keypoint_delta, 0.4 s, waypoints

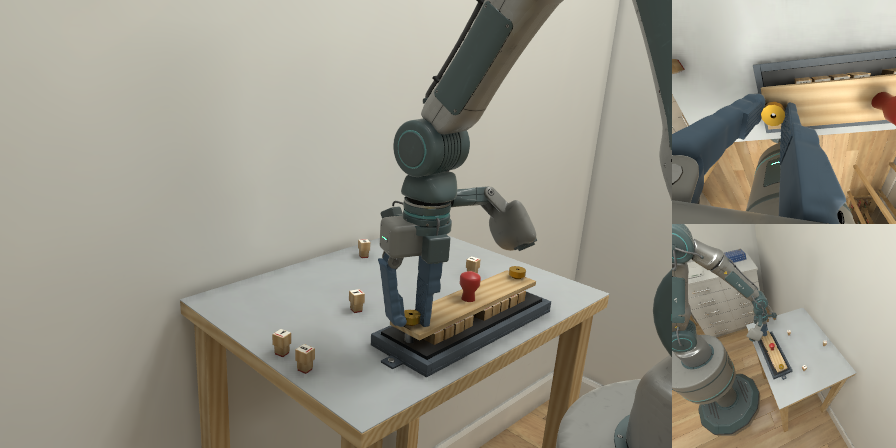R 128 431 820, 0 100 0, 95 0 32, 25. Camera 494, 1 34 94, 100 -2 0

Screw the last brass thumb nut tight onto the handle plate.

R499500496525500513479500487
